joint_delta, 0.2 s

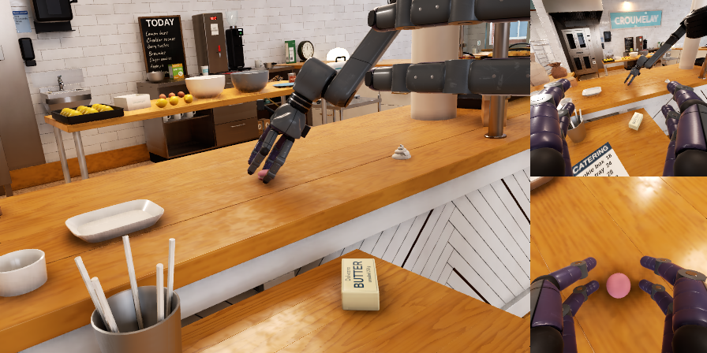R joints 74 137 -123 127 24 -23 158, 291 -691 953, 47 -33 -82, -57 -82 0, 69, tips 22 -44 176, 22 44 176, -22 45 176, -22 -45 176. L joints 35 46 -27 103 138 -77 16, 560 41 1242, -25 -97 -7, -96 25 -13, 151, tips 22 88 176, 22 -88 176, -22 -88 176, -22 88 176. Torso joints 765. Camera 925 255 1268, -54 -79 -29, -81 58 -8

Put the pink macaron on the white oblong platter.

R499501500501500500500481t500512500i500488500m500488500r500512500
